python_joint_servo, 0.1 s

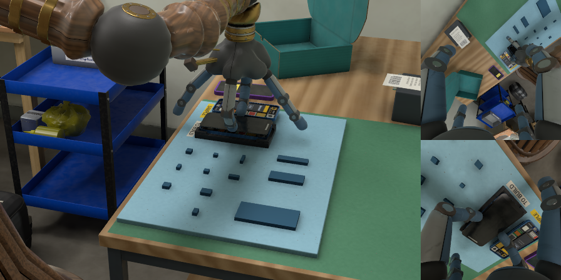R joints 10 74 -92 94 74 -90 -2, 598 132 44, 0 -1 -100, 6 100 -1, 56, tips 0 -38 169, 129 0 170, 0 38 169, -136 0 166. L joints -38 110 79 82 -109 -103 42, 738 284 449, 0 0 -100, 0 -100 0, 195, tips 0 110 179, 110 0 179, 0 -110 179, -110 0 179. Torso joints 338. Camera 794 -1040 629, -19 86 -47, 98 22 1
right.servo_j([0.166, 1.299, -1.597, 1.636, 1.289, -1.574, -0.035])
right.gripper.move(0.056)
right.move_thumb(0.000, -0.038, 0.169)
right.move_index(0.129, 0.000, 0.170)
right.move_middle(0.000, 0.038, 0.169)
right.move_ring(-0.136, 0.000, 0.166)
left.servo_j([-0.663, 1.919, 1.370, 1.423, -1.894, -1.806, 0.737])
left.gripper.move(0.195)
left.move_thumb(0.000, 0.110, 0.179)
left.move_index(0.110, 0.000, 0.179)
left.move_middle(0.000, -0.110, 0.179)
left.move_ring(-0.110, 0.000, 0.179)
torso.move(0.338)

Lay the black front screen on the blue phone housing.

right.servo_j([0.167, 1.295, -1.600, 1.633, 1.283, -1.569, -0.037])
right.gripper.move(0.040)
right.move_thumb(0.000, -0.035, 0.168)
right.move_index(0.131, 0.000, 0.169)
right.move_middle(0.000, 0.034, 0.168)
right.move_ring(-0.138, 0.000, 0.165)
